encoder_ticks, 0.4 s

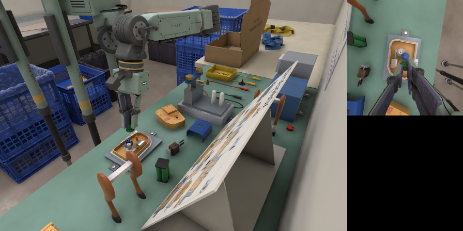R joints -13 98 76 130 79 82 -17, 424 -346 92, -5 -25 -97, -98 21 0, 9. Torso joints 609. Base. Camera 675 -786 461, -22 78 -58, 97 25 -3
1905,3161,2910,3526,2948,2978,1858,9,609,0,0,2048

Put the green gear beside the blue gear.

1902,3137,2939,3531,2972,2961,1905,7,609,0,0,2048
